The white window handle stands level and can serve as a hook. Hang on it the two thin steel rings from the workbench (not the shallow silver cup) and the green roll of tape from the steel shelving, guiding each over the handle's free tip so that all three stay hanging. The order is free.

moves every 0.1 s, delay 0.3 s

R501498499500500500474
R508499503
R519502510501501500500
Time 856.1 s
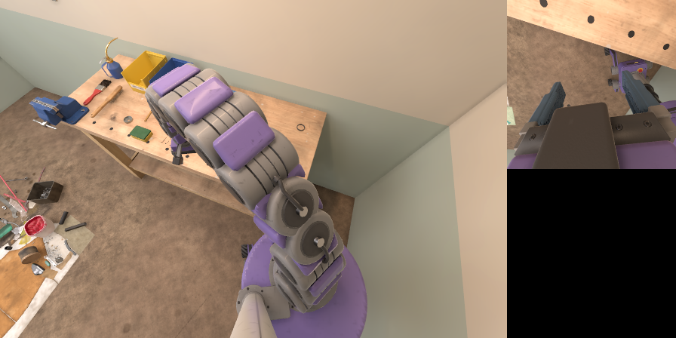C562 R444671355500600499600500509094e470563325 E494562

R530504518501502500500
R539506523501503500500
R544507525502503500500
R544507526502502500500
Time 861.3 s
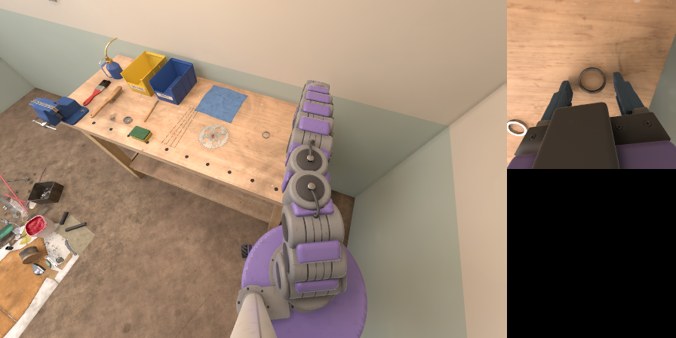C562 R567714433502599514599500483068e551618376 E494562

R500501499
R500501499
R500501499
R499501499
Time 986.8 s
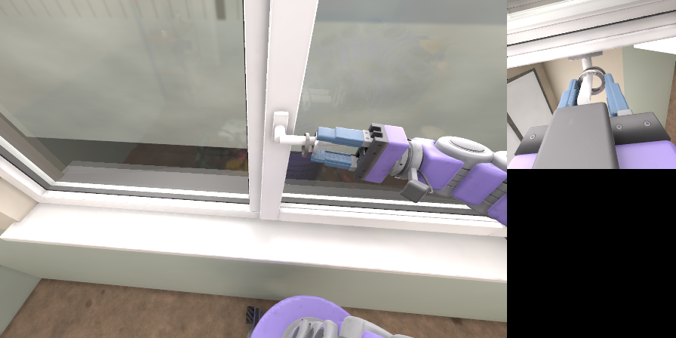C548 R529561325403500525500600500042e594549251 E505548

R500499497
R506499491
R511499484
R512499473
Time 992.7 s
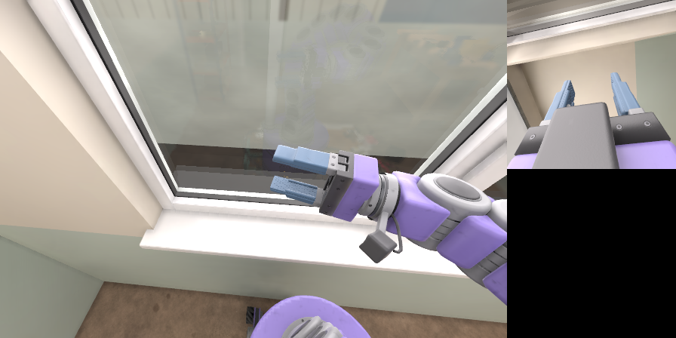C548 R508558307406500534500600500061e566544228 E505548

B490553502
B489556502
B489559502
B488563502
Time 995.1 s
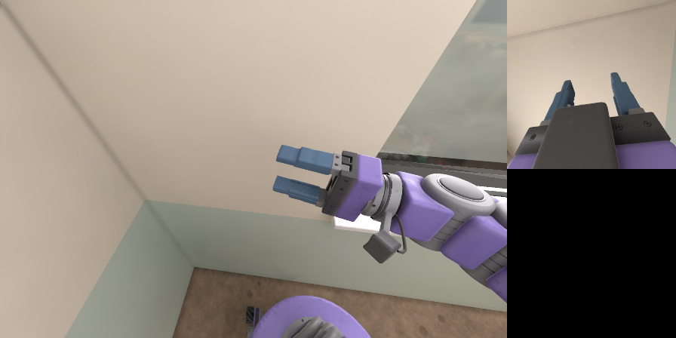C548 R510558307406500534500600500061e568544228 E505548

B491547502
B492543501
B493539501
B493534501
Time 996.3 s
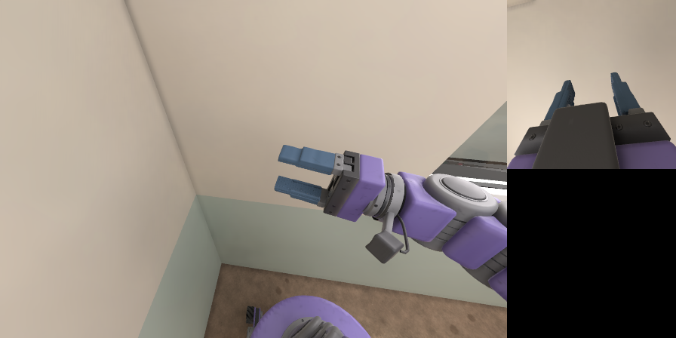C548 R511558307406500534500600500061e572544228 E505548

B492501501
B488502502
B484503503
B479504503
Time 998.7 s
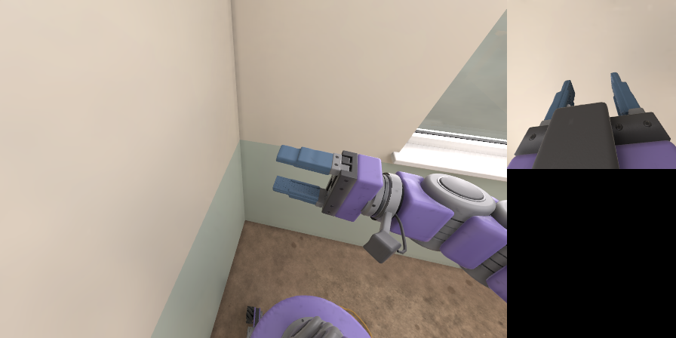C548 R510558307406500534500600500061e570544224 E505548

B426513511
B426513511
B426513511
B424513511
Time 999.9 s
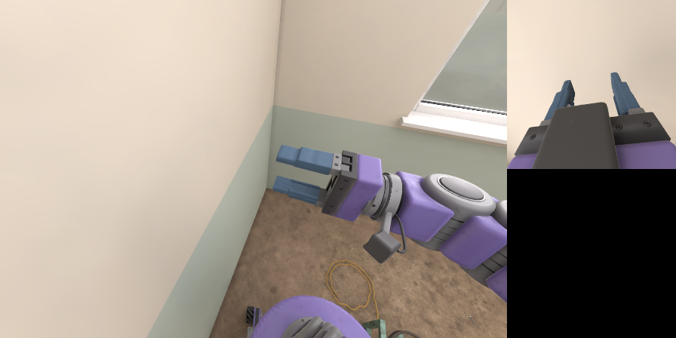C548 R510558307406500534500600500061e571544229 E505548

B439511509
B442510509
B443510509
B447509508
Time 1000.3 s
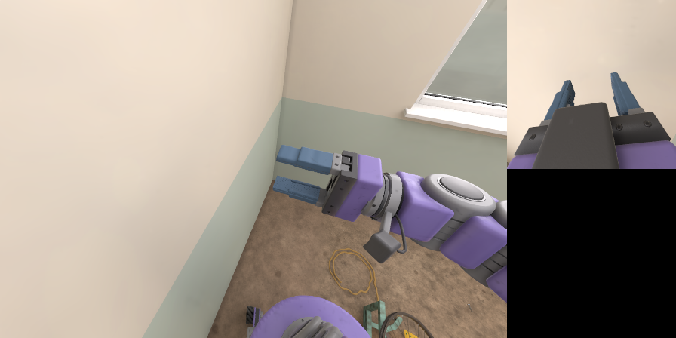C548 R510558307406500534500600500061e571544228 E505548

B450509507
B453509507
B456508506
B460507506
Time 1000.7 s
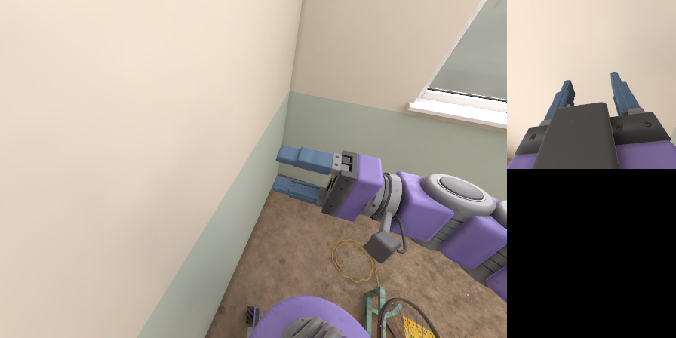C548 R510558307406500534500600500061e571544226 E505548

B464507506
B468506505
B472505504
B476504503
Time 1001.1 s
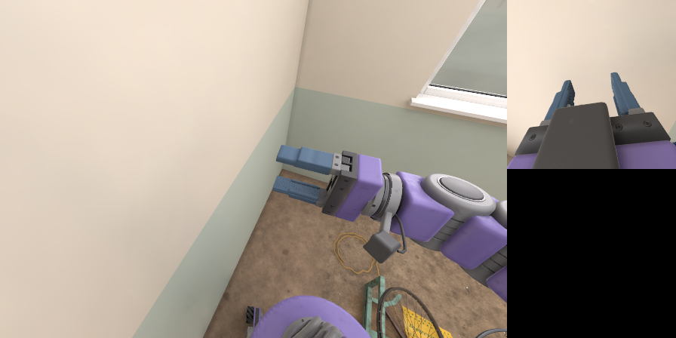C548 R510558307406500534500600500061e571544226 E505548

B479504503
B483503503
B488502502
B493501501
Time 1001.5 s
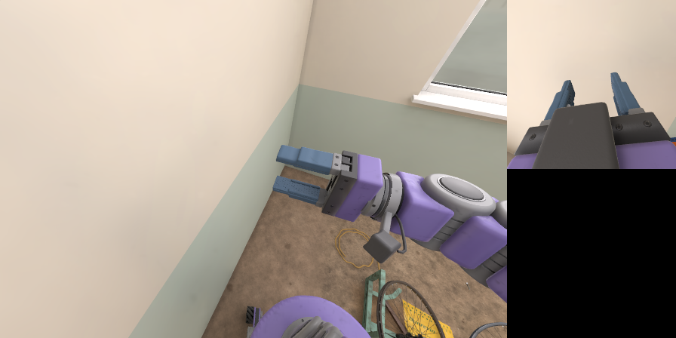C548 R510558307406500534500600500061e571544227 E505548

B497501500
hold
hold
hold
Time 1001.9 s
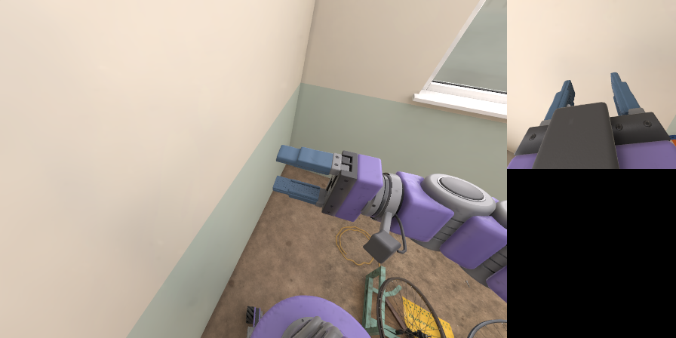C548 R510558307406500534500600500061e571544228 E505548

hold
B499500500
B497500501
B493499502
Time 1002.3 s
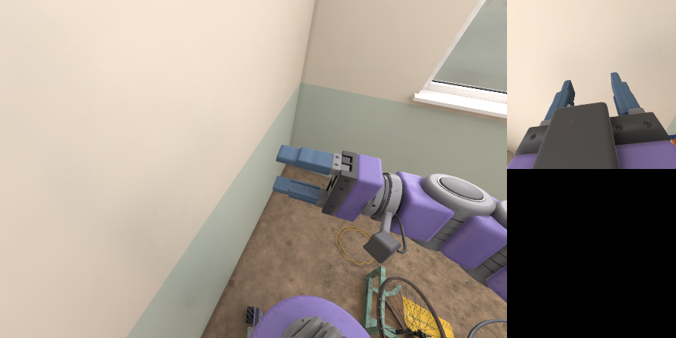C548 R510558307406500534500600500061e571544228 E505548

B488499502
B483499503
B478499504
B474498505
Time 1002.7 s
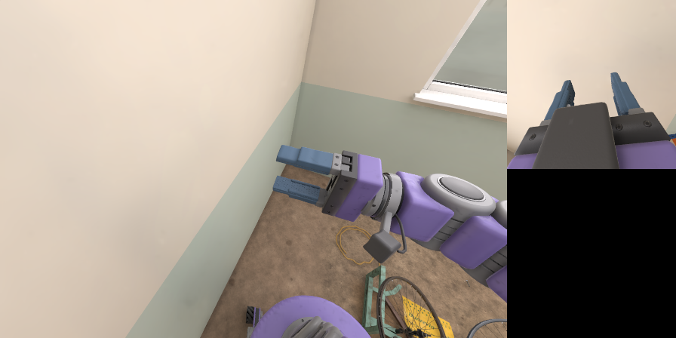C548 R510558307406500534500600500061e571544228 E505548

B470498506
B466498507
B462497507
B458497508
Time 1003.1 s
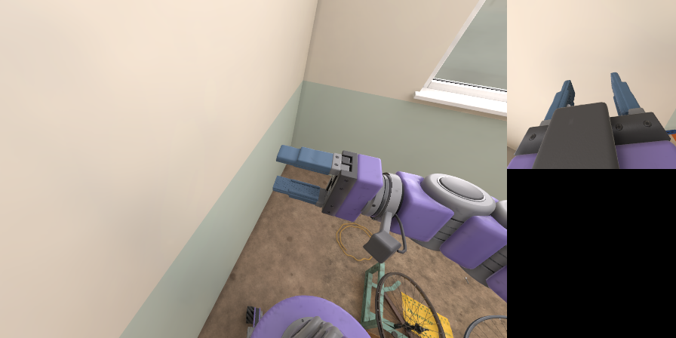C548 R510558307406500534500600500061e571544229 E505548

B455497509
B451497510
B447496510
B443496511
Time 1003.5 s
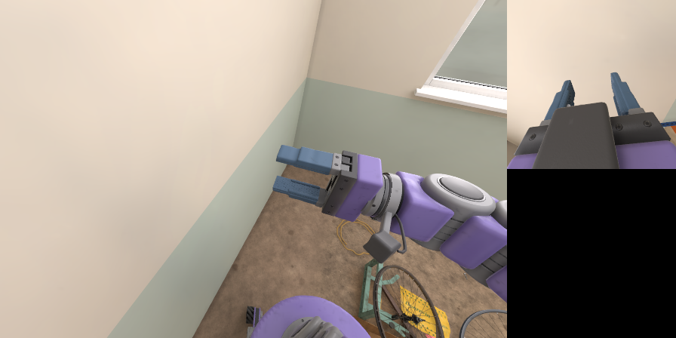C548 R510558307406500534500600500061e571544228 E505548

B442496511
B439495512
B436495513
B433495513
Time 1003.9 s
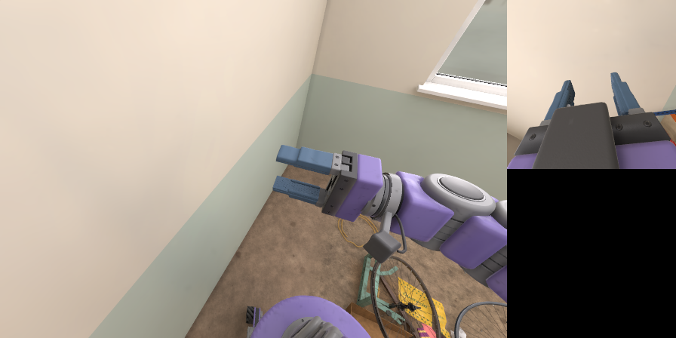C548 R510558307406500534500600500061e571544228 E505548

B431495513
B430495514
B429495514
B426494514
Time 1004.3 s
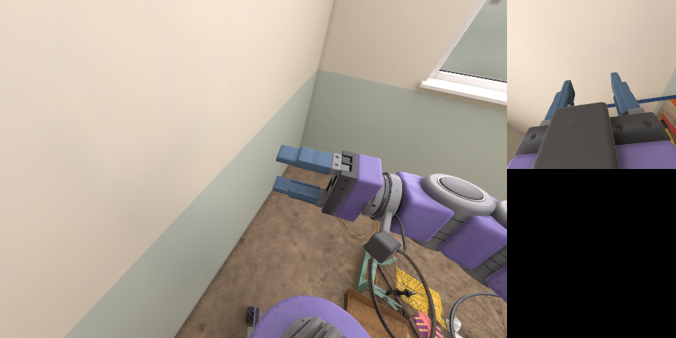C548 R510558307406500534500600500061e571544228 E505548

B426494514
B425494515
B426495515
B424494515
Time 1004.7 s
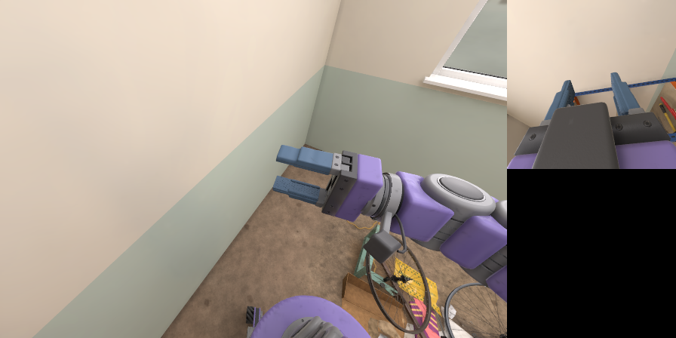C548 R510558307406500534500600500061e572544232 E505548

B424494515
B426494514
B425495514
B427495514
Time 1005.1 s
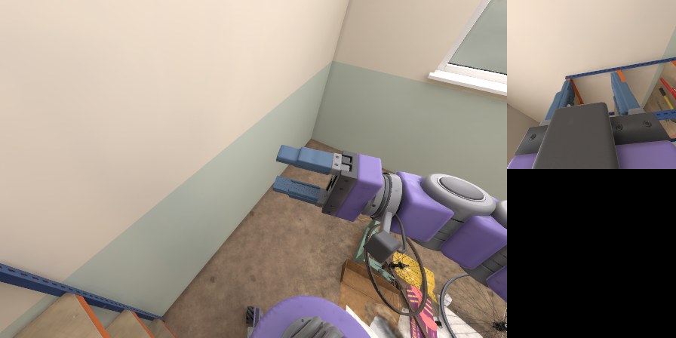C548 R510558307406500534500600500061e572544229 E505548

B427495514
B430494514
B430494514
B433495513
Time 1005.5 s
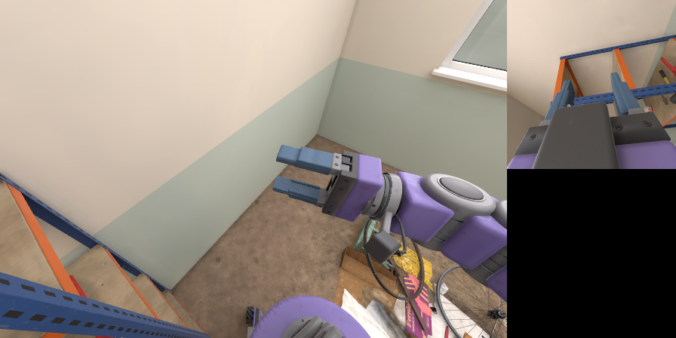C548 R510558307406500534500600500061e571544229 E505548

B435496513
B438496512
B440495512
B443495511
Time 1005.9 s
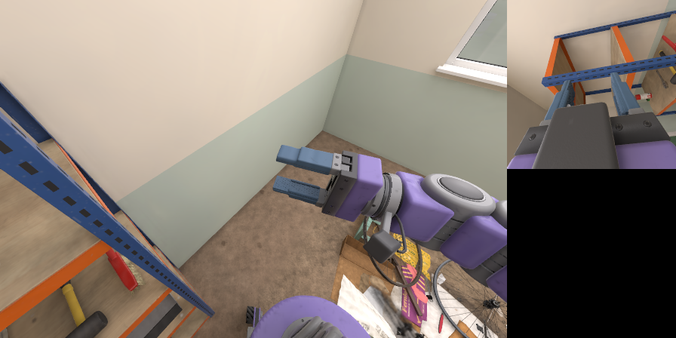C548 R510558307406500534500600500061e571544232 E505548

B446496510
B450497510
B453497510
B456497509
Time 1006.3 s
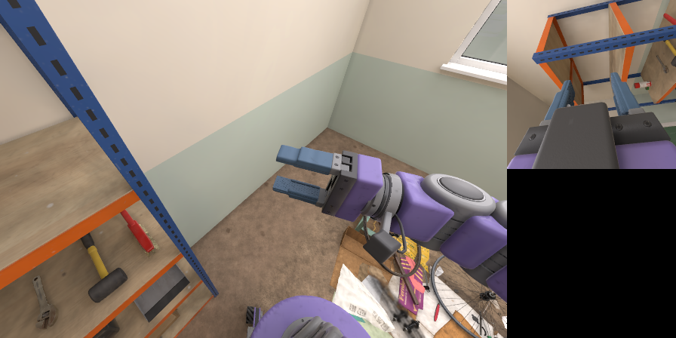C548 R510558307406500534500600500061e571544228 E505548

B461497507
B464497507
B469498506
B473498505
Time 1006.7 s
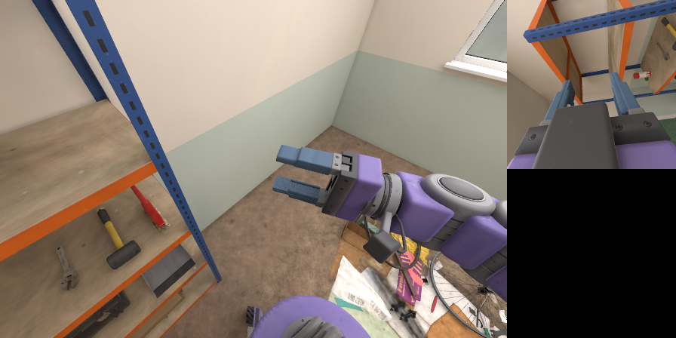C548 R510558307406500534500600500061e571544230 E505548

B477499504
B481499504
B486499503
B490499502
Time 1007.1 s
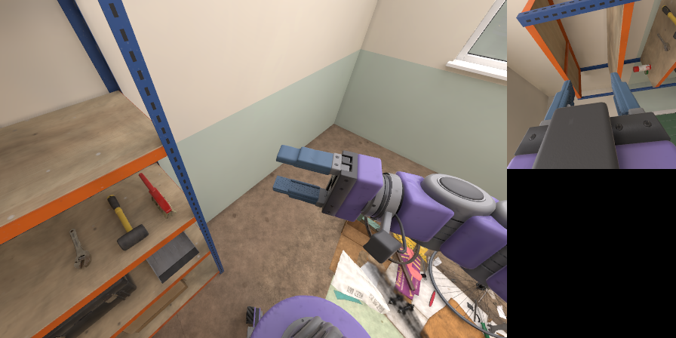C548 R510558307406500534500600500061e571544228 E505548

hold
B498501500
B498506501
B496512502
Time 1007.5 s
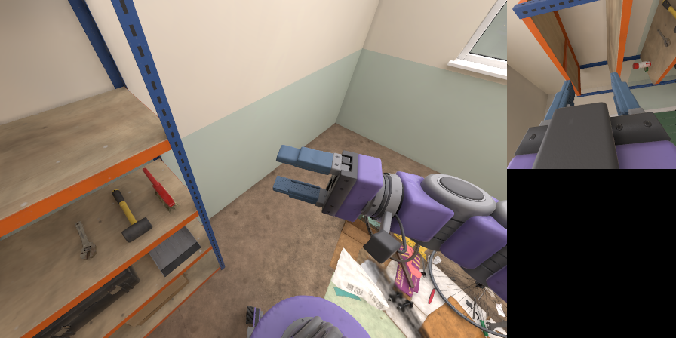C548 R510558307406500534500600500061e571544229 E505548

B494519503
B492526503
B490532504
B487537505
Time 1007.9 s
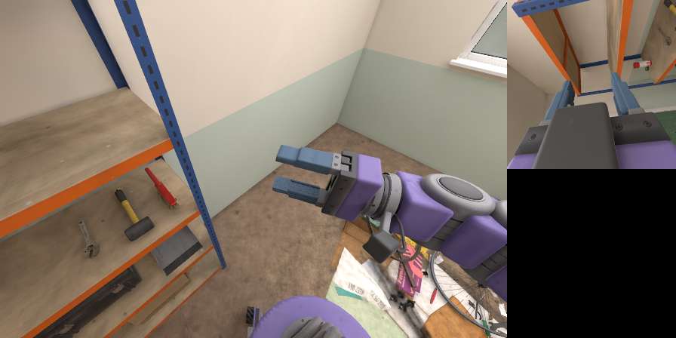C548 R509558307406499534499600500061e570544228 E505548

B485542506
B484546506
B482551507
B480556507
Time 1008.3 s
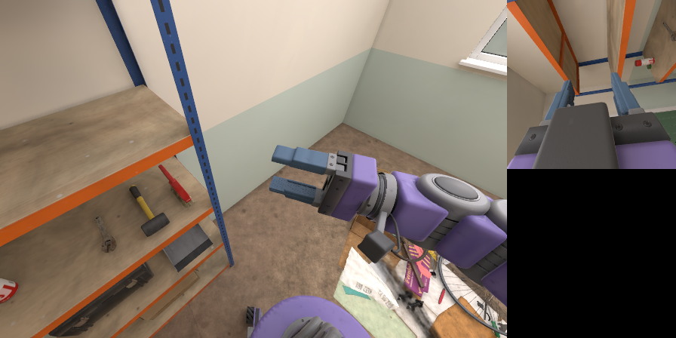C548 R508558307406500534500600500061e568544228 E505548

B479559508
B479562508
B478564509
B477567509
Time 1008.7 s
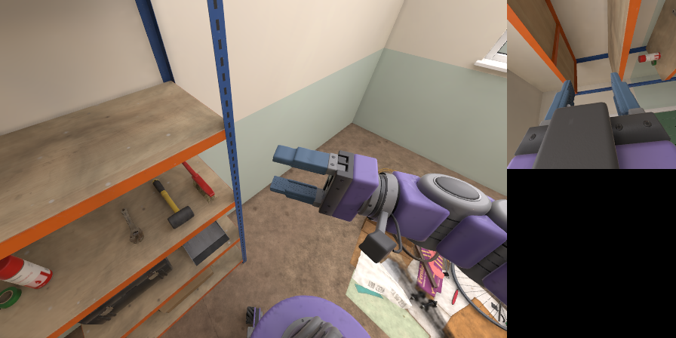C548 R508558307406500534500600500061e569544228 E505548

B476568509
B476568509
B476568509
B476568509
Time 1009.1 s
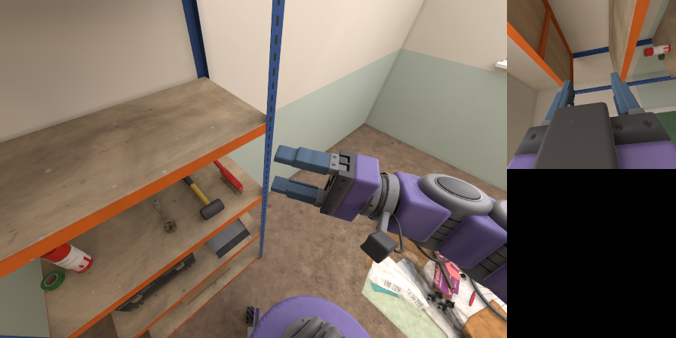C548 R509558307406500534500600500061e573544229 E505548

B476567509
B477566509
B478563509
B479560508
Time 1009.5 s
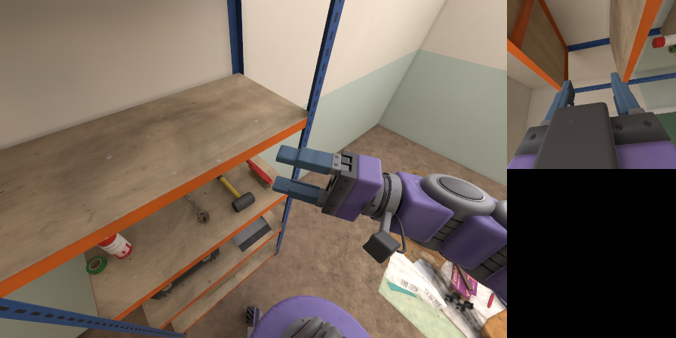C548 R510558307406500534500600500061e571544228 E505548

B480556507
B482552507
B484548507
B485543506
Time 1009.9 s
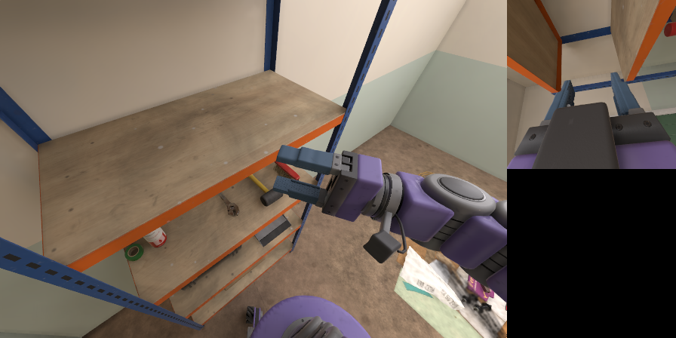C548 R510558307406500534500600500061e572544228 E505548

B487537505
B489532504
B491526503
B493520503
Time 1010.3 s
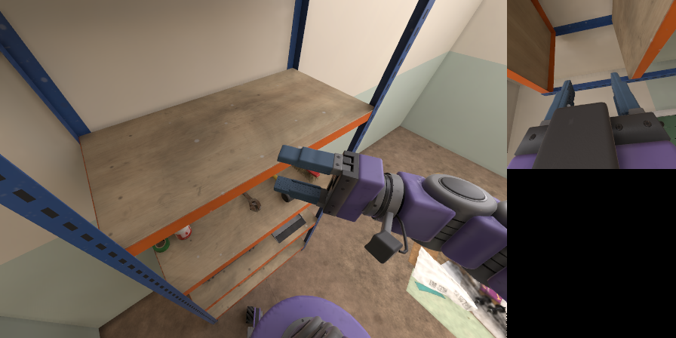C548 R511558307406500534500600500061e573544228 E505548

B495514502
B498507501
hold
B500501500
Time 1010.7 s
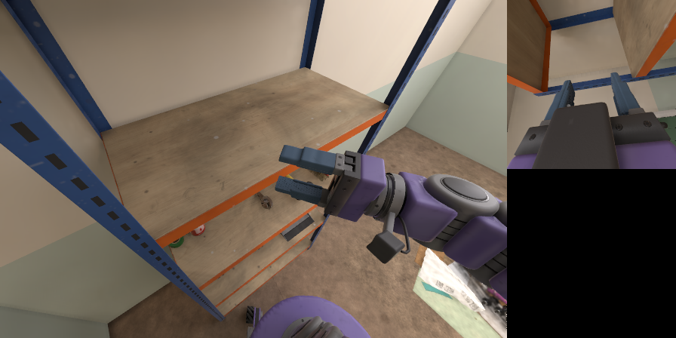C548 R511558307406500534500600500061e573544228 E505548

hold
B499503500
B498504501
B498505501
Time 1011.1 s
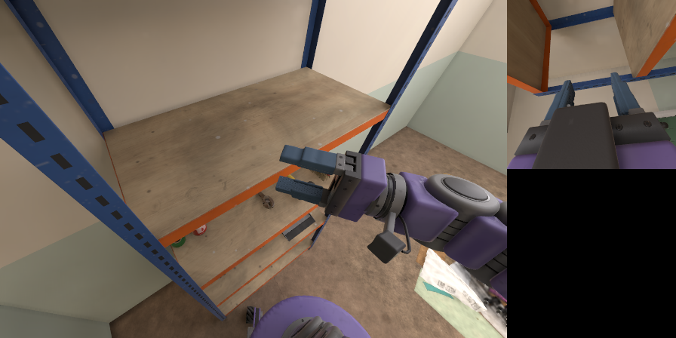C548 R511558307406500534500600500061e572544228 E505548

B499505501
B498506501
B498506501
B498507501
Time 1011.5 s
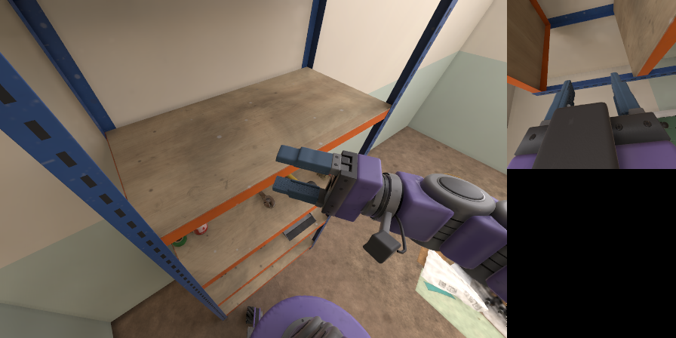C548 R510558307406500534500600500061e571544228 E505548

B497507501
B497508501
B497509501
B497510501
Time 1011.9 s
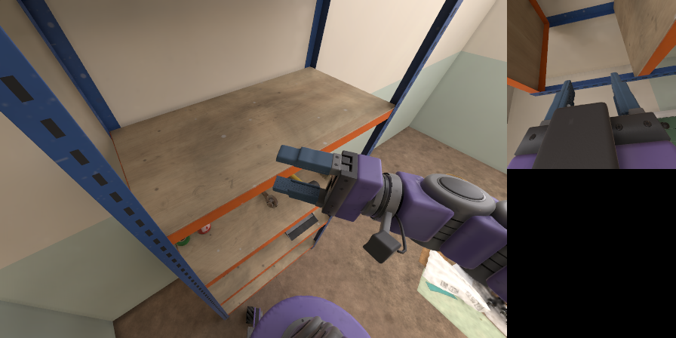C548 R510558307406500534500600500061e571544228 E505548

B496510501
B496510501
B497510501
B497510501
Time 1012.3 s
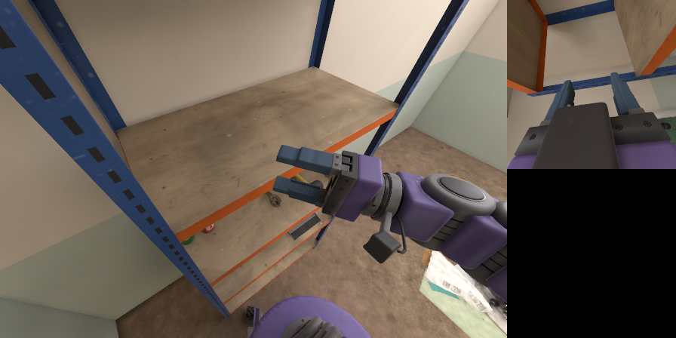C548 R510558307406500534500600500061e571544228 E505548

B496510502
B496510502
B497510501
B497510501
